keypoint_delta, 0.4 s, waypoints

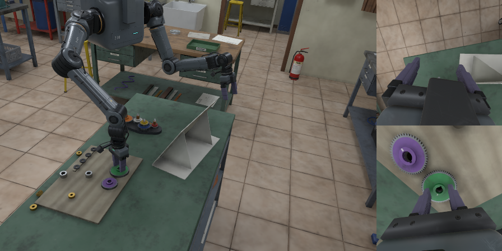R -248 985 1144, 0 100 0, -70 0 72, 43. L 311 805 1622, 27 94 -21, -61 0 -79, 94. Base. Camera 1031, 4 54 84, 100 -8 0

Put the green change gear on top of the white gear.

R500510500472499528527499471 L500500500 B500500500
